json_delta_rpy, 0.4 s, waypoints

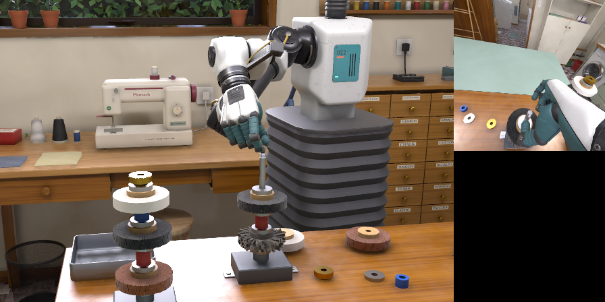R 583 -468 261, 20 36 -91, 88 -48 0, 29, tips 16 16 107, 16 78 108, 7 44 74, -10 40 66, -22 39 60. Base. Camera 1610 -899 551, -92 31 -25, 32 95 0

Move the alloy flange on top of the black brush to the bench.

{"arm": {"position": {"x": -0.7, "y": -1.4, "z": -86.6}, "rotation": {"roll": 0.0, "pitch": 0.0, "yaw": -0.1}, "thumb": {"thumb_x": -0.3, "thumb_y": -0.5, "thumb_z": 0.2}, "index": {"index_x": -0.1, "index_y": 0.1, "index_z": 0.0}, "middle": {"middle_x": 0.0, "middle_y": 0.0, "middle_z": 0.1}, "ring": {"ring_x": -0.1, "ring_y": -0.3, "ring_z": -0.4}, "little": {"little_x": 0.2, "little_y": 0.1, "little_z": 0.0}}, "base": {"forward": 0.1, "left": -0.1, "turn_left": 0.0}}
